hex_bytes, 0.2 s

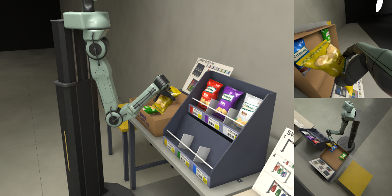R 140 564 1630, 59 67 46, -50 -15 85, 73, tips 20 10 148, 30 102 150, 8 103 150, -13 49 78. Base. Camera 1562, 0 33 94, 100 1 0

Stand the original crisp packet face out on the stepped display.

876694629815715808632800800800800800800800800800800800800800800800
